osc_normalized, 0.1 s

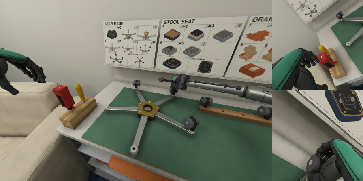R 752 -262 91, 38 -11 -92, 87 -29 39, 44, tips 15 13 125, 21 72 126, 4 73 126, -12 76 122, -28 67 109. L 462 364 283, -1 0 -100, -98 20 1, 62, tips 15 -8 124, 21 -85 126, 4 -85 125, -12 -86 122, -27 -88 109. Base. Head 0 20. Camera 193 0 433, 84 0 -54, 0 -100 0

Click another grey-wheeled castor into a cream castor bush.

[-0.009, 0.004, 0.052, 0.000, 0.000, 0.000, 0.05, 0.001, -0.006, 0.001, 0.000, 0.000, 0.000, 0.000, 0.000, 0.000, 0.000, 0.007, 0.001, 0.000, 0.006, 0.000, 0.000, 0.000, 0.000, 0.000, 0.000, 0.000, -0.28, 0.000, 0.000, 0.000, 0.000, 0.000, 0.000, 0.000, 0.000, 0.000, 0.000, 0.000, 0.000, 0.000, 0.000, 0.000, 0.000, 0.000, 0.000, 0.000, 0.000]
